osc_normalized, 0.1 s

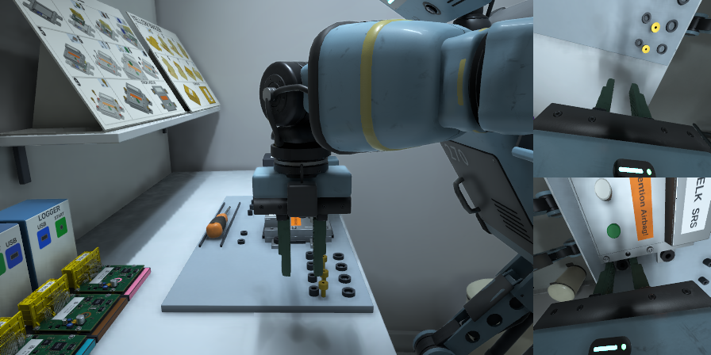R 415 -68 34, 0 1 -100, 100 2 0, 28. L 446 326 94, 0 0 -100, -100 -1 0, 28. Base. Camera 451 759 308, 8 -97 -23, -100 -7 -4

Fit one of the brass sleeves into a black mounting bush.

[0.004, -0.017, 0.093, 0.000, 0.000, 0.000, 0.49, -0.040, -0.080, 0.001, 0.000, 0.000, 0.000, 0.52, 0.000, 0.000, 0.000]
